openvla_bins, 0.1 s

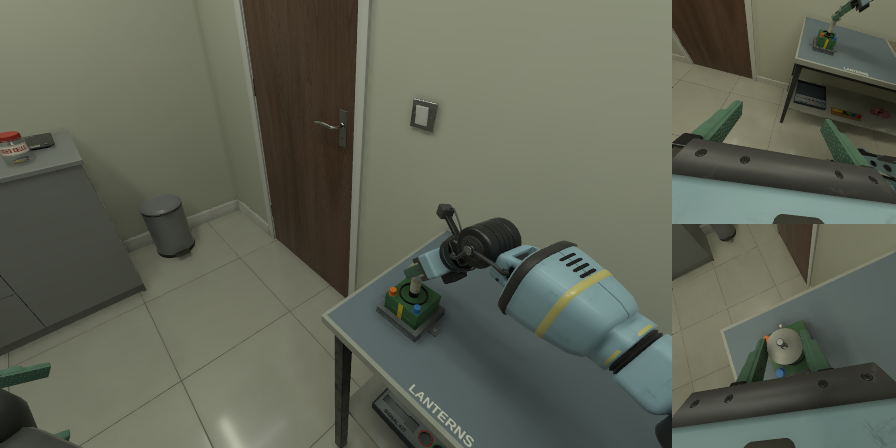R 183 98 684, -29 33 90, 88 -28 39, 45. L -379 236 407, 58 7 81, 71 44 -55, 110. Base. Camera 628, 0 -81 -58

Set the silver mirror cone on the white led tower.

128 128 129 128 128 128 132 128 128 128 128 128 128 255 128 128 128
